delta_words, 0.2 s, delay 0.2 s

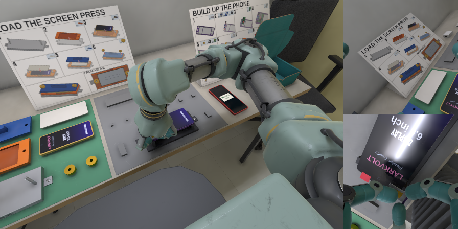R -54 429 281, -9 98 16, 47 18 -87, 15, tips 0 -13 130, 16 7 132, -16 6 132. L -463 243 223, 25 6 97, 97 1 -25, 142, tips 0 82 147, 71 -41 147, -71 -41 147. Base. Head -27 49. Camera 1288, 0 76 65, 100 0 0

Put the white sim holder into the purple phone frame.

R right 33 down 6 near 10 ccw 1 tipright 1 close 15t500500501i494499497m506499497 L right 0 tipaway 0 B500500500 E500500
